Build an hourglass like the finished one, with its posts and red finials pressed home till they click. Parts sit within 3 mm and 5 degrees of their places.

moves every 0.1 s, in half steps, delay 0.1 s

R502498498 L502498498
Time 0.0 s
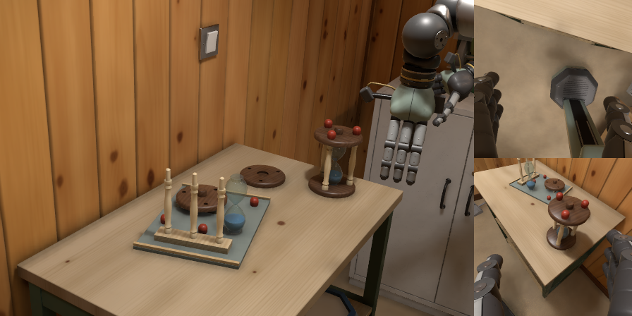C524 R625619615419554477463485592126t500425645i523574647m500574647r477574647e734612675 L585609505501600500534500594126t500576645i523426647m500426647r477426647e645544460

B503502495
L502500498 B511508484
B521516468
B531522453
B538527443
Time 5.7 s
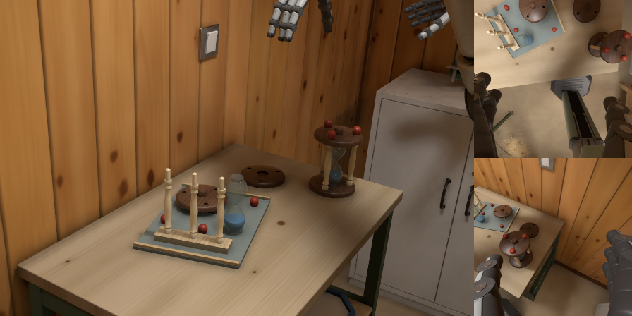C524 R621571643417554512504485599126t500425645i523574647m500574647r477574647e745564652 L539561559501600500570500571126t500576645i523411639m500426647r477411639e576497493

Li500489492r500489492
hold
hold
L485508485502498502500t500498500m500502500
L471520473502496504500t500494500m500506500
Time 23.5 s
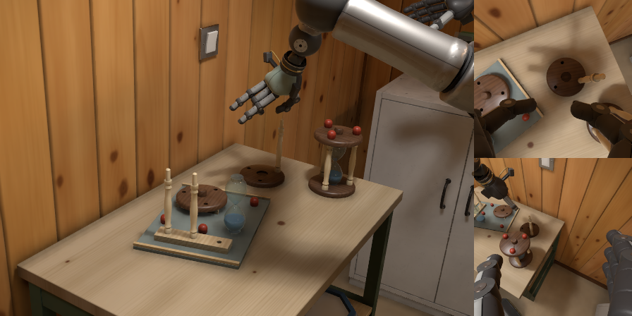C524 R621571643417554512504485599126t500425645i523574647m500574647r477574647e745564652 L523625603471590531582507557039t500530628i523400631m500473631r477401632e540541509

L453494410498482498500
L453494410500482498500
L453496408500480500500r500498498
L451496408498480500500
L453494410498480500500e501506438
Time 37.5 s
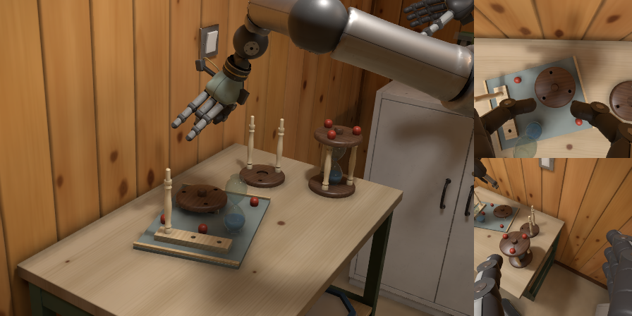C524 R621571643417554512504485599126t500425645i523574647m500574647r477574647e746564652 L486623569462591516552507585038t500529629i523397629m500473631r477398629e536547487

L457494402498482502500
L455492402498484502500e507506448
L457494404500484500500e509504449
L461502412500486500500
L468512428498490500500
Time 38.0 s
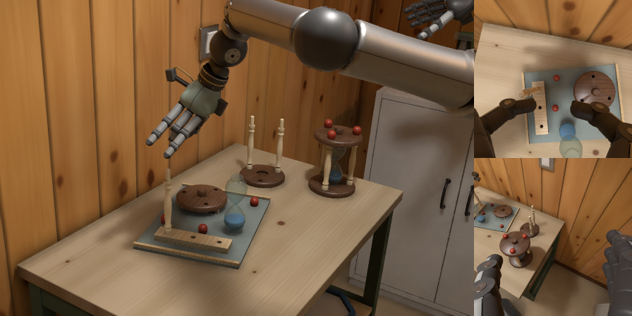C524 R621571643417554512504485599126t500425645i523574647m500574647r477574647e745564652 L474622543460591510537506592038t500529629i523397629m500473631r477398629e538550471

L477518451
L489522475
L497518490
L502510496
hold
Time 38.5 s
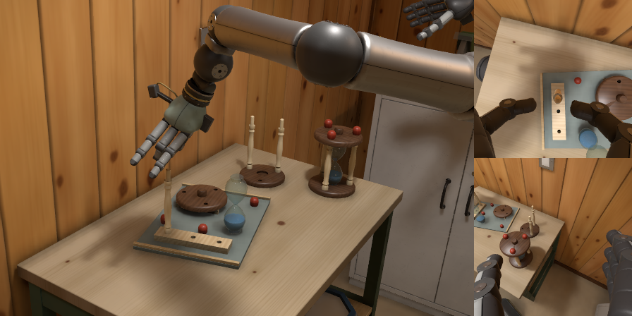C524 R621571643417554512504485599126t500425645i523574647m500574647r477574647e745564652 L469627534460591508535507594038t500529629i523397629m500473631r477398629e538553468

hold
hold
L502498500
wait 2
L504498500
L504498502
L504498502
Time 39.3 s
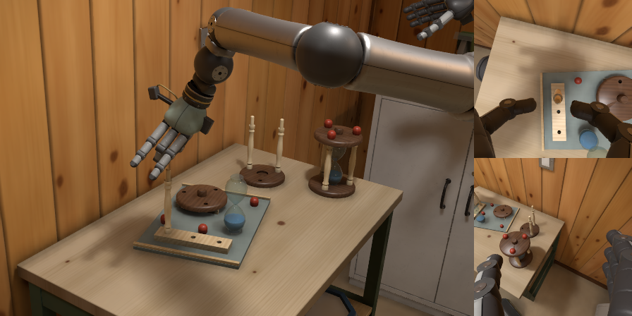C524 R621571643417554512504485599126t500425645i523574647m500574647r477574647e745564652 L469627534460591508535507594038t500529629i523397629m500473631r477398629e538553468

hold
hold
hold
L502508500t500496500m500504500
L502520500t500495500m500505500
L502530500t500495500m500505500
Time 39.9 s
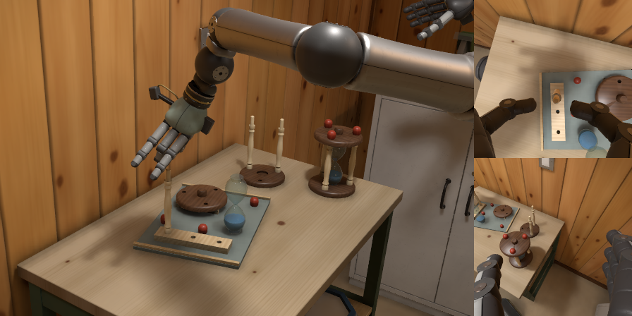C524 R621571643417554512504485599126t500425645i523574647m500574647r477574647e745564652 L469629534460591508535507594035t500528629i523397629m500475631r477398629e538554468

L502534500m500505500
L502532500t500497500m500505500
L502528498m500505500
L502518498t500497500m500505500
L502512498t500496500m500505500e498518498
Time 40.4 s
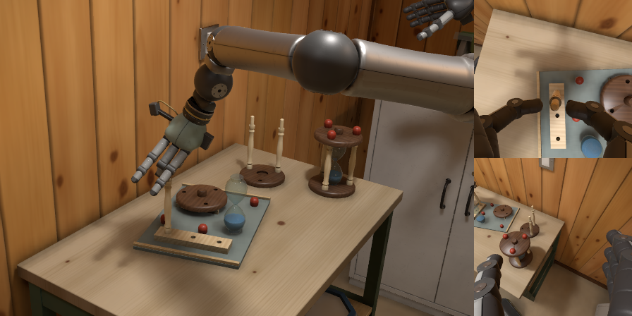C524 R621571643417554512504485599126t500425645i523574647m500574647r477574647e745564652 L469638535460591508535507594023t500523629i523397629m500482631r477398629e537557469

Lt500496500m500505500e498514500
Lt500496500m500505500
Lt500496500m500505500
Lt500496500m500505500
L504494500t500495500m500505500
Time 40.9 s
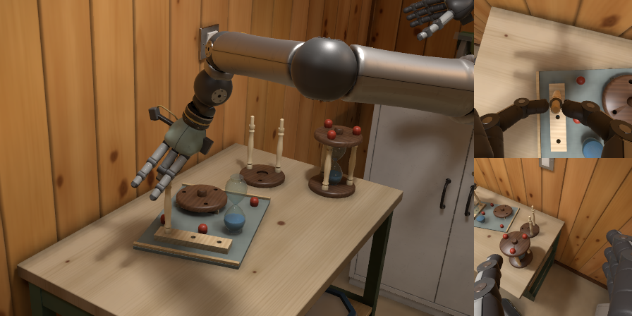C524 R621571643417554512504485599126t500425645i523574647m500574647r477574647e745564652 L469639535460591508535507594012t500518629i523397629m500489631r477398629e537558468

L502490500t500495500m500505500
L502480500t500500499m500501499
L502470500t500494495i500502501m500511492r500502502
L502466500t500487490i500504504m500521483r500505504
L502470498t500482487i500506505m500526477r500506505
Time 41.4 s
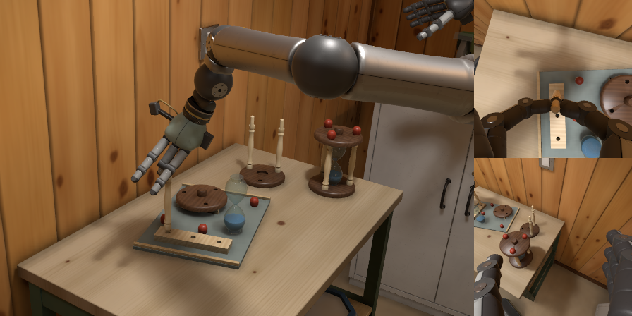C524 R621571643417554512504485599126t500425645i523574647m500574647r477574647e745564652 L469634535460591508535507594005t500515629i523399630m500493630r477398630e537557468

L502482500t500483489i500506505m500525480r500506505
Lt500482489i500506505m500526480r500506505
L502498498i500506505r500507505
Lt500482488i500507505m500527479r500507505
Lr500507504
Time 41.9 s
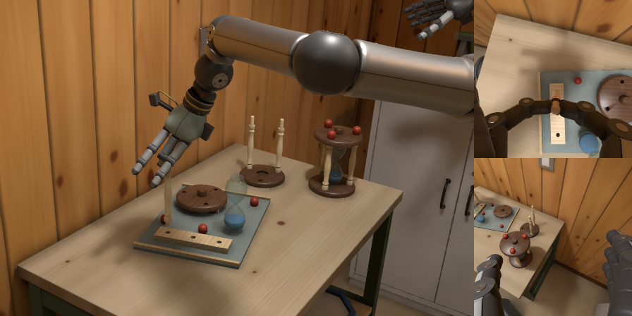C524 R621571643417554512504485599126t500425645i523574647m500574647r477574647e745564652 L469631535460591508535507594004t500514629i523407637m500493630r477408637e538556468

Lm500527478r500507504
L510494507i500503502r500507504
L521488523500504500500i500503502r500507504
L536478544500508502500r500507503
L551472561500512500500
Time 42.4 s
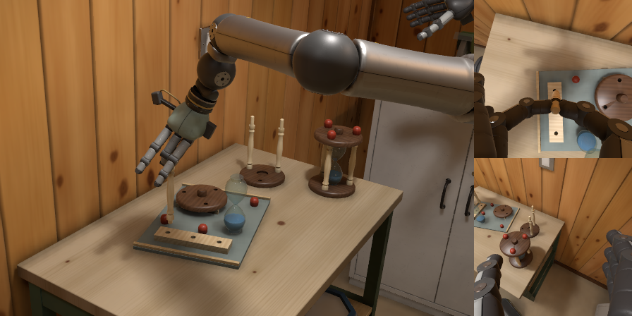C524 R621571643417554512504485599126t500425645i523574647m500574647r477574647e745564652 L472630538460591509536507593004t500514629i523413641m500493630r477418643e537555470

L560474573500516500500
L562480583502520500500e496476540
L564486585500522500500
L565488587500522500500
L563494587500522500500
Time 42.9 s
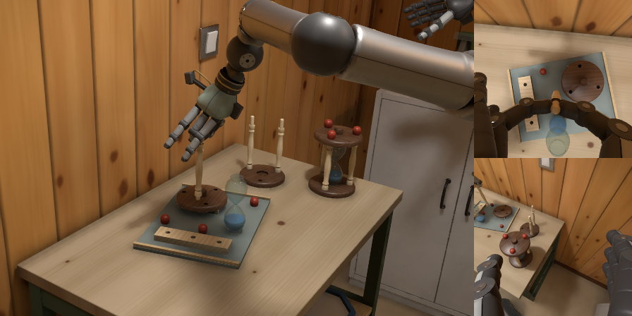C524 R621571643417554512504485599126t500425645i523574647m500574647r477574647e745564652 L488624560461591515552508585004t500514629i523414642m500493630r477422644e536550481

L563498587502524500500
L563500589502526498500
L560500585500524498500
L561500587500524500500e504486570
L563502587500522500500
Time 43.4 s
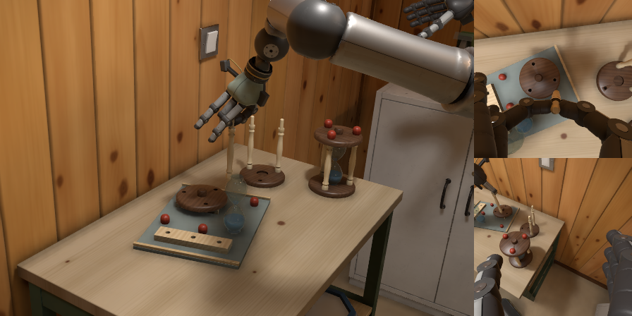C524 R621571643417554512504485599126t500425645i523574647m500574647r477574647e745564652 L505624584466591523570508571004t500514629i523414642m500493630r477422644e536547497

L563504587502520500500
L560508585502520500500
L556514577500518500500
L547522566500512500500
L537528548502508500500
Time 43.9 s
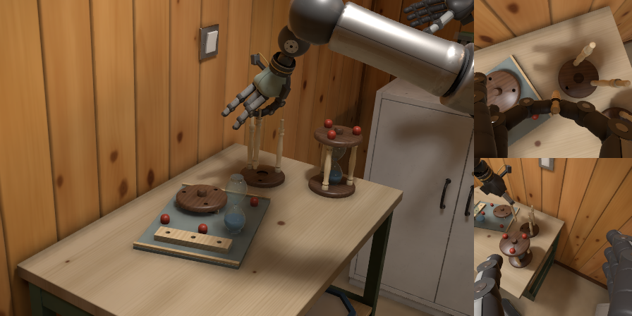C524 R621571643417554512504485599126t500425645i523574647m500574647r477574647e746564652 L522627608471591529582508557004t500514629i523414642m500493630r477422644e539547517

L519526525
L508524508
L502516500
hold
hold
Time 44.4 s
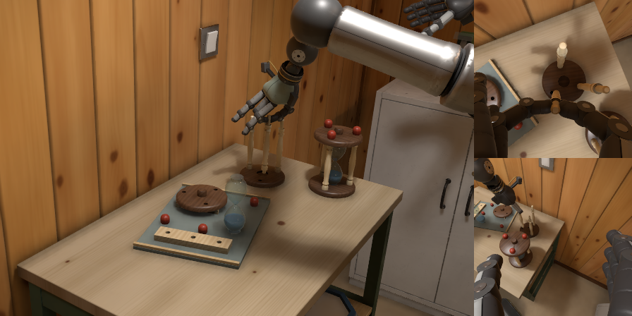C524 R621571643417554512504485599126t500425645i523574647m500574647r477574647e746564652 L525634613472591530583507556004t500514629i523414642m500493630r477422644e539550520

hold
hold
L500500496
L498500494
hold
hold
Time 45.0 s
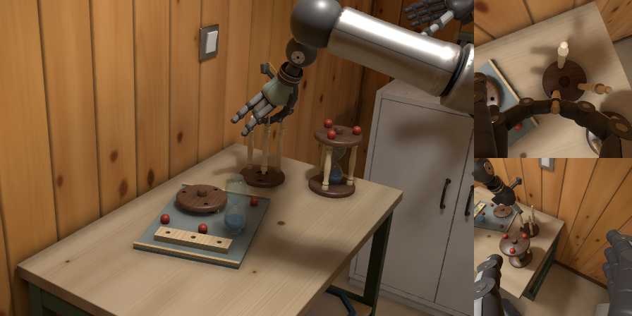C524 R621571643417554512504485599126t500425645i523574647m500574647r477574647e746564652 L525634613472591530583507556004t500514629i523414642m500493630r477422644e539550520

hold
L498498494
L493500490
L493506488
L493510488
L495510490
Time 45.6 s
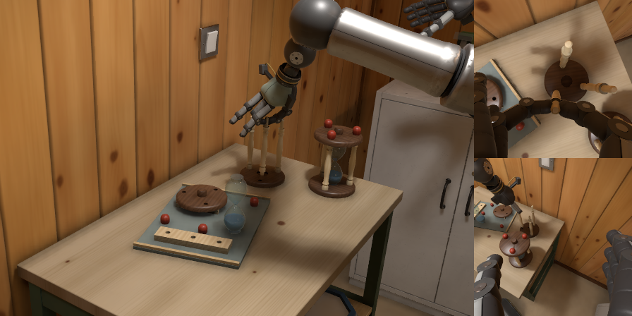C524 R621571643417554512504485599126t500425645i523574647m500574647r477574647e746564652 L524635612472591530583507556004t500514629i523414642m500493630r477422644e539551518

L498512494
L500512496
L502510498
L502510498
L502510498
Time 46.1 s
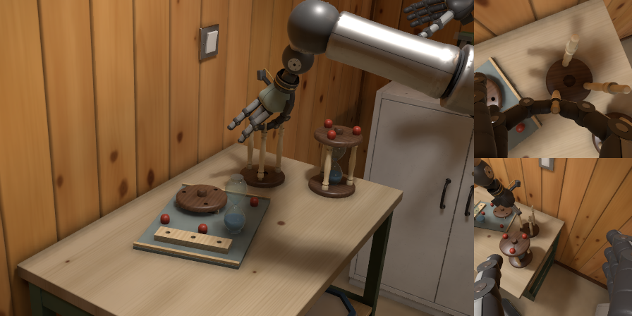C524 R621571643417554512504485599126t500425645i523574647m500574647r477574647e746564652 L523639611472591530583507556004t500514629i523414642m500493630r477422644e538553518

hold
L500500498
hold
hold
L502506498
L502516496
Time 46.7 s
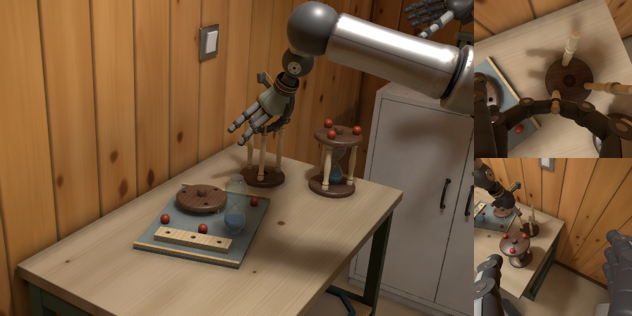C524 R621571643417554512504485599126t500425645i523574647m500574647r477574647e746564652 L523640611472591530583507556004t500514629i523414642m500493630r477422644e538554519

L500520496
L500530494
L500540494
L500546494
L500540492
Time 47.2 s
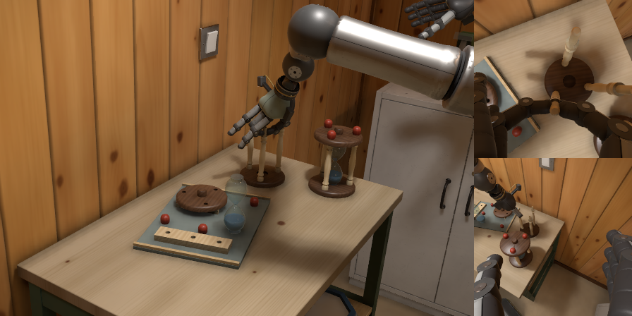C524 R622571643417554512504485599126t500425645i523574647m500574647r477574647e745564652 L523642612471590531583507556004t500513627i523414642m500491630r477422644e538555519

hold
hold
L500524492t500485491r500501501
L500512492e502496504
L500502492
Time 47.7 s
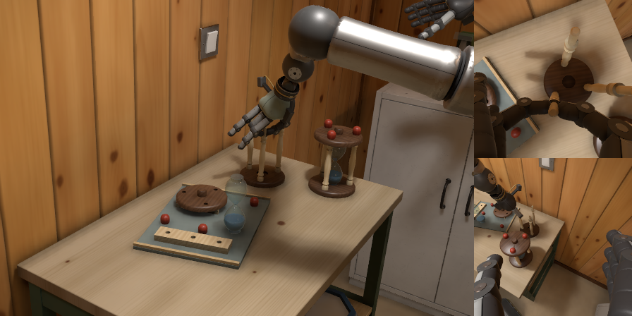C524 R622572643417554512504485599126t500425645i523574647m500574647r477574647e745564652 L523642612472591531583507556005t500513626i523414642m500491629r477422645e538555519

L502496492
L502492494
L502490494
L502490496t500483489
hold
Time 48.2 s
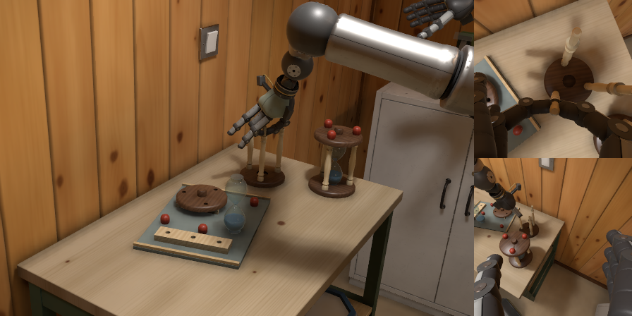C524 R621571643417554512504485599126t500425645i523574647m500574647r477574647e746564652 L523641611472591530583507556004t500514628i523414642m500492631r477423645e538553519

hold
hold
L500506498t500491495m500516490
L500514498t500501500m500501500
L502508498m500500501
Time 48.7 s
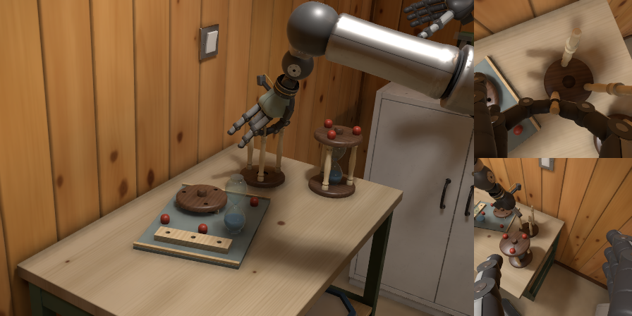C524 R621571643417554512504485599126t500425645i523574647m500574647r477574647e746564652 L523642611472591530583507556004t500514628i523414642m500492631r477423645e538554519

L502498496t500501500m500499500
L500488498t500501500
L500472498t500501500m500499499
L502456498t500505500i500499499m500496499r500498499
L502450496t500509501i500492494m500489499r500487493
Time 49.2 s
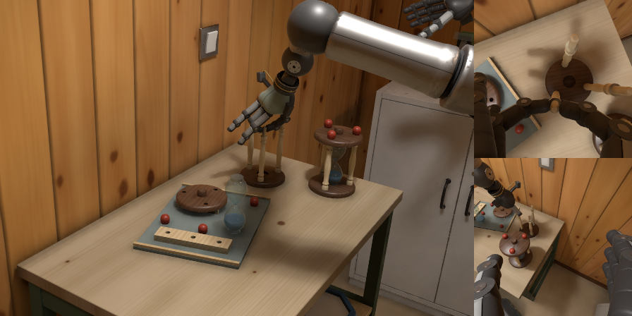C524 R621572644417554512504485599126t500425645i523574647m500574647r477574647e746564652 L523637611472591530583507556009t500516628i523414642m500489631r477422645e538551518

L502452498t500509500i500491494m500489499r500486492
L500462498t500505501i500489492m500493500r500486492
L500478498t500501500i500490492r500487491
L500492498t500498500i500495495r500489492
Lt500498500i500493494r500491493
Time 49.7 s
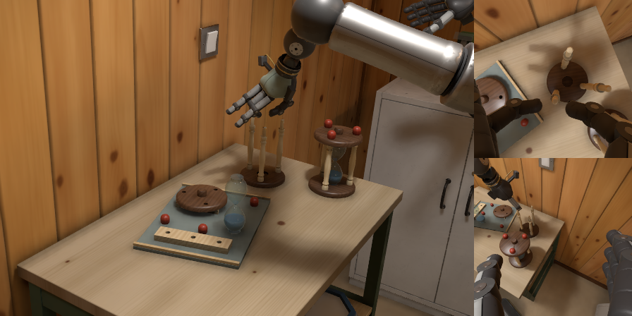C524 R621571643417554512504485599126t500425645i523574647m500574647r477574647e746564652 L523629611472591530583507556026t500523628i523403634m500480631r477403634e539547517

Li500493494
Lt500500501i500497497
Lt500506507m500494506
Lt500521516i500501501m500478515
Lt500541517i500499499m500459516
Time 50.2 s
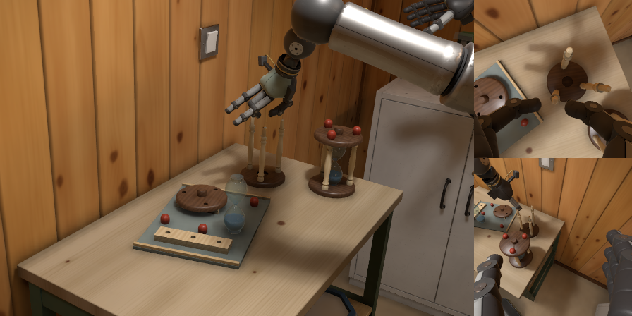C524 R621571643417554512504485599126t500425645i523574647m500574647r477574647e746564652 L523629611472591530583507556037t500527635i523399631m500473637r477397629e539547517

Lt500544511i500498498m500454510
Lt500533503m500467502
Lt500520498i500497497m500483498
Lt500511498
Li500496496
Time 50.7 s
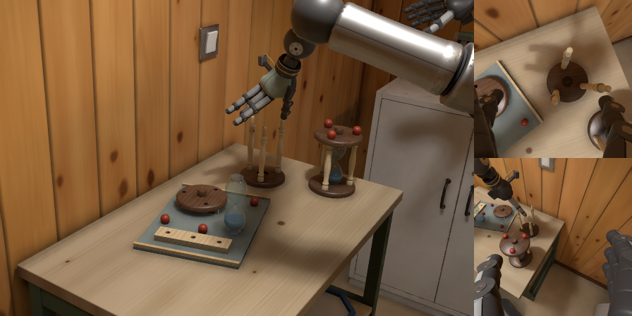C524 R621571643417554512504485599126t500425645i523574647m500574647r477574647e746564652 L523629611472591530583507556126t500573646i523400632m500427647r477397629e539547517

L500496494t500498500i500497497m500501500
L499490478500498500500t500491500m500505500
L496482458500496500500t500489500m500509500
L493472436502492502500t500490499m500510500
L490468418504490502500t500492499m500511500
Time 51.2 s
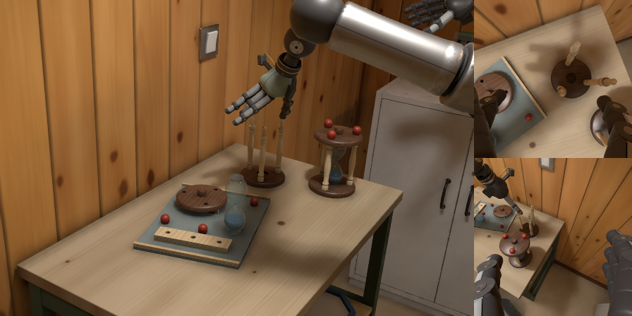C524 R621572644417554512504485599126t500425645i523574647m500574647r477574647e746564652 L522625603470591529581508558111t500565646i523401632m500436647r477397629e538546510

L487474405504486502500t500493499m500511499
L483484399504484500500t500494500m500511500e495498410
L481492397504484500500t500494500m500511500
L481498395504482502500t500494500m500505500
L481502397504482502500t500493500m500505500
